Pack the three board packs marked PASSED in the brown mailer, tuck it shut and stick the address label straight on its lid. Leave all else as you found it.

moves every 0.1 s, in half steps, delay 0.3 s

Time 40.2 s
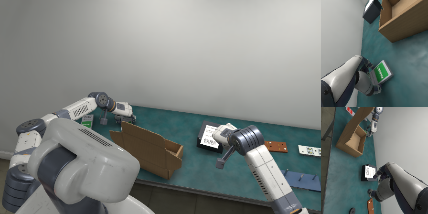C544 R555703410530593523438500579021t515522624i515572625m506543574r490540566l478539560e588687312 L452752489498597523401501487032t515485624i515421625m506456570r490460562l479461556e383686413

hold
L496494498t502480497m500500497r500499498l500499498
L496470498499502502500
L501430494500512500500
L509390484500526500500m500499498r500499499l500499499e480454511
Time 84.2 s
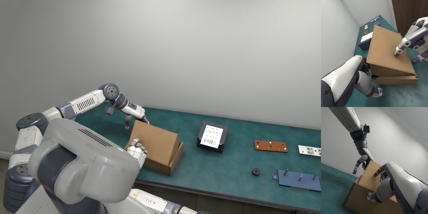C544 R469732431509563577529424558036t515512625i515582625m507543569r490541562l479540556e532718341 L469733459504599484400504503047t515496625i515411625m507457574r490460566l479461559e384681416

Ri499503500r500500502l500500502 Li501501501
Ri499503500r500500502
Ri499503500r500500502
R500500500500500500500l501499501 L500500500500500500500i502502500
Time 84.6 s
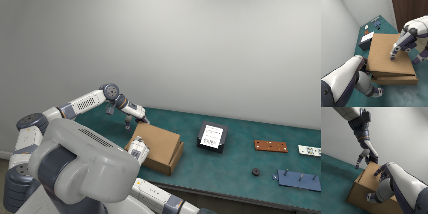C544 R470733433502577563536440572041t515508625i515584625m507544575r490540564l478540558e532717342 L470733461505599486400505503048t515496625i515410625m507457574r490460566l479461559e384681416

hold
Li502502500
Li501502500
hold
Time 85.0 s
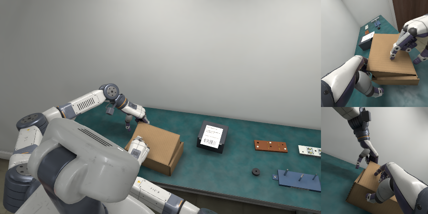C544 R470733433502577563535440572043t515508625i515587625m507544575r490540566l479539560e532717342 L470733461505599486400505502047t515496625i515410626m507457574r490460566l479461559e384681416

hold
R507508509481500509500i500499500e510480522 L505500509506502496500
R510516517462500518500e519460541 L511498516514504493500
R511518520453500523500e525444552 L515492522515504491500
R508516517456500520500i500499500e522442549 L514486523511502494500
R508512512462500518500e521446542 L510480522i499499500
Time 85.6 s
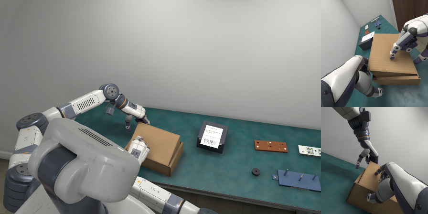C544 R470734433500581558537446576043t515508625i515587625m507544575r490540566l479539560e534713345 L471733461506599489400506503047t515496625i515411625m507457574r490460566l479461559e384681416

R507512509468500514500e514458532 L508480517
R504508506478500510500i500499500e509474519 L505486509
Rt499501499e503490508
hold
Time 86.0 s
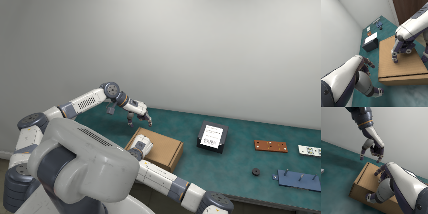C544 R471737435488593534543473586043t515507625i515586625m507544575r490540566l479539560e538703354 L473730466509599495401509505047t515496625i516412625m507457574r490460566l479461559e386680417

Rt500501500i500498501
Ri500497501 L500502504
hold
hold
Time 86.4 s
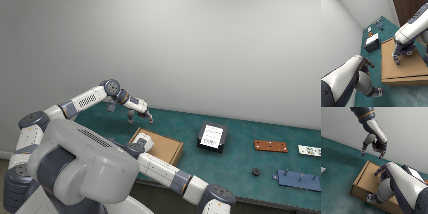C544 R471736435486594530543479588042t515508624i515586625m507544575r490540566l479539560e538702355 L473729466509599495401509505047t515496625i515411625m507457574r490460566l479461559e386680417

R502486496t500496500i500501500e509482510 L501492503
R505458489497500501500t500499500i500494500e518472514 L499480502
R532428486503500497500t500499500i500489500e540466509 L499470502
R568422479510502491500t500499500i500489500e564470493 L496466498
R608440482521502483500t500504500i500498500e588474473 L488468497503504503500
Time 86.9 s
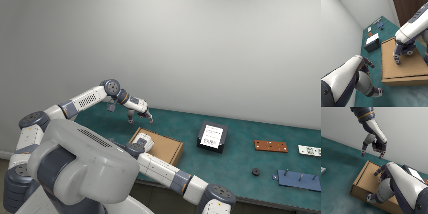C544 R472734435486595529544480588043t515507625i515586626m507544575r490540566l479539560e540699356 L473728467509599495401510505047t515496625i515411625m507457574r490460566l479461559e386680417

R628466486528502475500t501516499i501490498m500500497r500500498l500501498e596482455 L477476499506508507500
R637494490535504469500t500510500i500496500m499500500r500499500l500501500e596488439 L459488499507514509500
R639506491538504468500t500511500r500500501e594492430 L444494498508518512500
R633522490535504469500t500505499i500493499m500500501r499500500l500499500e583496425 L436500496511520516500
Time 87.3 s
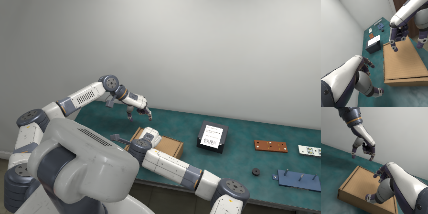C544 R486722432493592538542469585037t515508625i515576626m507544575r490540566l479539560e555694352 L472722466508600496401508506047t515496625i515411625m507457574r490460566l479461559e384677418

R631536490534502471500t500502500i499500500r500501500l500499500e571502422 L432502496512520518500
R628550491534502471500t500504499i500495499e555508424 L430502496512522518500
R628562492534504471500t500500501i500504501e545512428 L430504496512522518500
R614562493531504474500e527514442 L436504496510520517500
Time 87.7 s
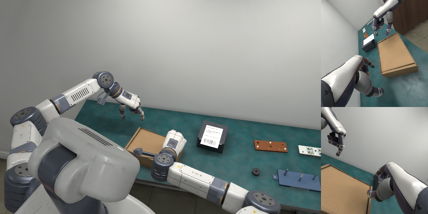C544 R513723431512580558535442573020t515521624i516568625m506544574r490540566l479539559e571693338 L461721466499600502402499518047t515496625i515411625m507457574r490460566l479461559e379674416

R598554495527502479500e517514455 L444504498507516514500
R561532496517500486500 L466502498505510509500
hold
L498500499499502502500
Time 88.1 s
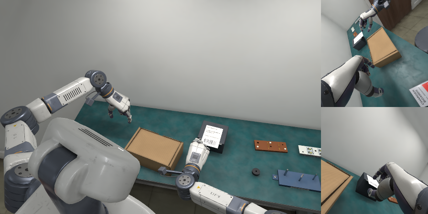C544 R538733430527563573524422558021t515522625i516571626m506544574r490541566l478539559e578695326 L448721466489599511406486531047t515496625i515411625m507457574r490460566l479461559e374671414

hold
hold
R500500500 L502500501
Lt505497501i500496499m500500501
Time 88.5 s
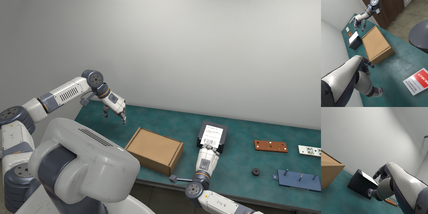C544 R543735430529557577520418554021t515521625i516571626m506544574r490541566l478539559e578696325 L444721466486598512407483534047t515496625i515411625m507457574r490460566l479461559e373671414

Lt531480499i502482496m499501515r499501507l500500501
Lt552455487i506469490m497471545r498493532l499500516
Lt551433468i508457479m497419544r494453553l493479541
Lt519425454i509467480m499398515r493408533l483436537
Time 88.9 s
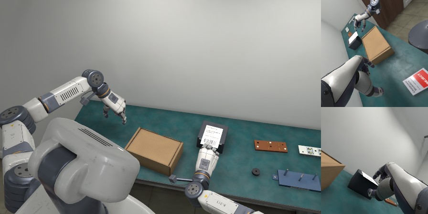C544 R543735430529557576520418554021t515521625i516571626m506544574r490541566l478539559e578696325 L444721466486598512407483534045t524491626i515406624m506458578r490460567l479461559e373671414

Lt492441461m501422487r494408503l481422512
Li503492493l487442490
Lt487487492i502494494m500490491r500482488
Lt492496499i501496495m500493493r500492492l500492492
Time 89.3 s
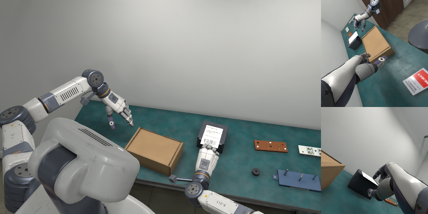C544 R543736430529557576520418554021t515521625i516571626m506544574r490541566l478539559e578696325 L444721466486598512407483534034t570410582i525363603m504360614r483378615l464405603e373671414

R507500514t500504499i500497499 Li501497496r500494493l500495494
R517502536500502500500t500509498i500492498m500500499r500500499l500501499 Li500498498
R523502552t500503499i500497499m500500501r500499500l501500500 Lr500498498
R521502551t500506499i500495499m500500499r500500499l501500499e488492527 Ll500499499
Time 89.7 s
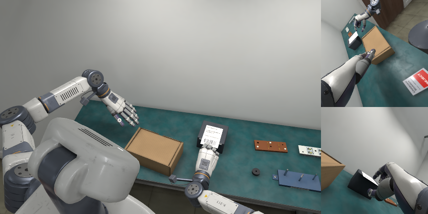C544 R543736430529558576520418554020t515522625i516571626m506544574r490541566l478539559e578696325 L444721466486598512407483534029t556397575i527358600m504347603r482357600l460380588e373671414

R514502537t501509498i501492498m500500497r500500497l501500497 Li500498497
R508500517t501511498i501489498
Rt499497502i499503502m500500502r500500502l500500502 Li500500499
Rt499497501i499503501m500500502r500500502l500500503 Li500501501
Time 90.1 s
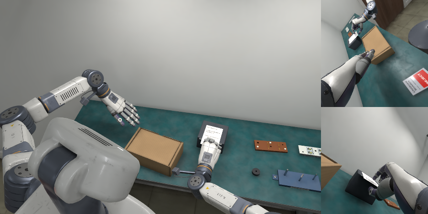C544 R547736439530557576521418554008t516530623i516564624m507544573r490540564l479539558e576695330 L444721466486598512407483534030t555397575i527356597m504346602r482355597l460377585e373670414

Rt499497502i499502502m500500503r500500503
Rt500503501
hold
Rt500505500i501495500
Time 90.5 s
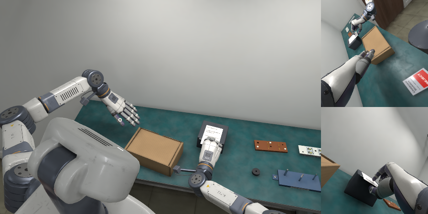C544 R548736440530557576521418554007t515531624i515563625m507544573r490540565l479539559e576695330 L444721466486598512407483534030t555397575i527356596m504346602r482355598l460377585e373670414

Rt500506500i501495500
Ri501495500
Rt499505500i500495500
Rt500505500i500499500
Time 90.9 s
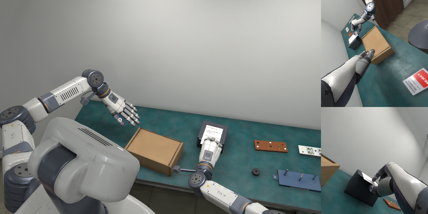C544 R548736440530557576521418554000t515536625i516558626m507544574r490540566l479539559e576695330 L444721466486598512407483534030t555397575i527356596m504346602r482355598l460377585e373670414

Rt500504498i500496498
Rt501509496i502490496m500500498r500500498l500500498
Rt502512495i503484494m500500497r500500497
Rt501511496m500500497l501500497
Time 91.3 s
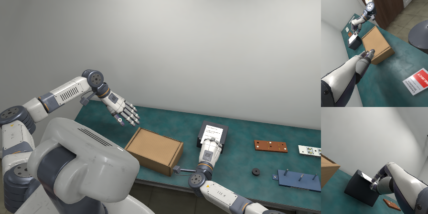C544 R548736439530557576521418554000t515540625i516558626m507544574r490540566l479539559e576695330 L444721466486598512407483534030t555397575i527356596m504346602r482355598l460377585e373670414

Rm500500497r500500497
Rm500500497r500500497l501501497
Rm500500497
Rm500500497r500500497l500500498
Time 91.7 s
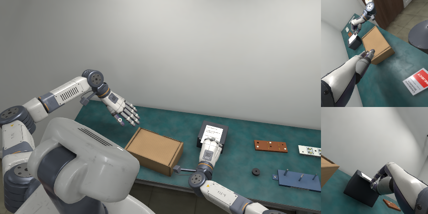C544 R548735440530557576521418553000t516543623i517556625m507544571r491540563l479539557e576695330 L444721466486598512407483534030t555397575i527356596m504346602r482355598l460377585e373670414

Rt501509497m500500497l500500498
R498502499m500500497r499500497l500500498
R497494497
R496482494m500500497r499501498l500501498
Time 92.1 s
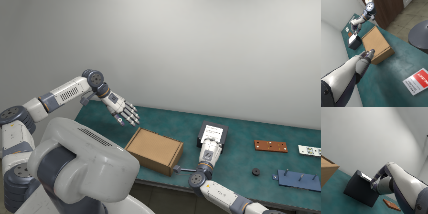C544 R548735440530557576521418553000t516543623i517556625m507544567r491540560l479540554e576695330 L444721466486598512407483534030t555397575i527356596m504346602r482355598l460377585e373670414

R492462488
R490442478
R493420477t501510496m500501499r500502499l500501499e529464489
R492408479e530458491
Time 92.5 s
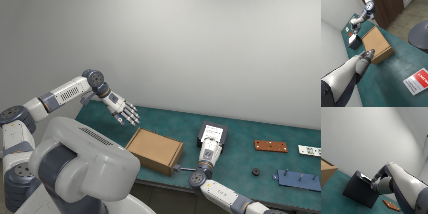C544 R547732439530558576521418554000t516543623i517553625m507544564r490541557l479541552e577694329 L445722466486598512407483534030t555397575i527356596m504346602r482355598l460377585e373670414

R483406484e524460500
R469418486e510474507
R449440491500502500500e492490523
R433462495501504503500e475506537
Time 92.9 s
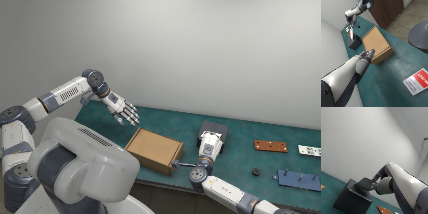C544 R545716435530557576521418554000t515543623i517553625m507545563r490542556l478542551e582687327 L445722466486598512407483534030t555397575i527356596m504346602r482355598l460377585e373671414

R415488500501504503500e453524552
R402502505501506503500e439534561
R393510506e424538563
R393510506500506500500e419538561
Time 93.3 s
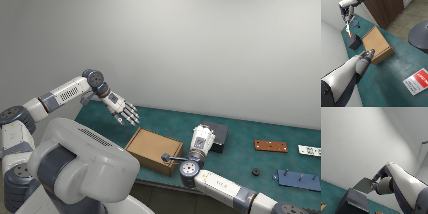C544 R533707433531558576523418553000t515543623i517553625m507545563r490542556l478542551e579687333 L444721466486598512407483534030t555397575i527356596m504346602r482355598l460377585e373671414

R393508506502506501500e412536557
R391510505501506503500e409534554
R391510505501506503500e405528548
R392510503501506503500e400526544
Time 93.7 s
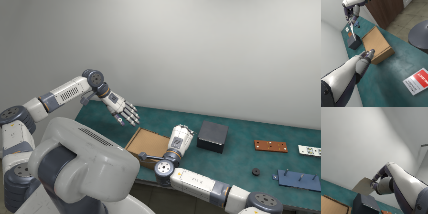C544 R513709434533557575525418552000t515543623i517553625m507545563r490542556l478542551e564694345 L444721466486598512407483534030t555397575i527356596m504346602r482355598l460377585e373671414

R402508505e406520535
R418508503499504502500e420526519
R451504503e447520507
R480502500
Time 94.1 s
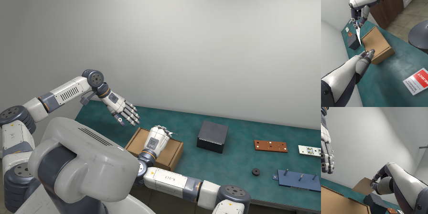C544 R492711435535558574529418550000t515543623i517553625m507545563r490542556l478542551e545700354 L444722466486598512407483534030t555397575i527356596m504346602r482355598l460377585e373670414

hold
hold
hold
R500510500503502503500 L509504495
